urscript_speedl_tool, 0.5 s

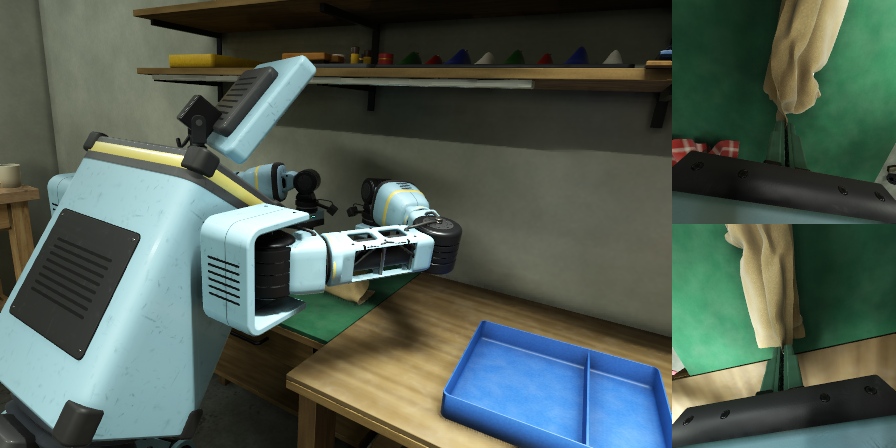R 109 419 1105, -6 100 0, 57 4 82, 3. L -68 427 1235, 2 100 -5, -61 -3 -79, 2. Base. Camera 513, 1 27 96, 100 -5 0

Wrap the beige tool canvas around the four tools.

speedl(in_tool([0.000, -0.069, -0.028, -0.06, -0.01, 0.04]), a=5) # right
rq_move(243) # right
speedl(in_tool([-0.006, 0.064, -0.023, 0.04, -0.01, -0.02]), a=5) # left
rq_move(243) # left
set_base([0.000, 0.000, 0.000])
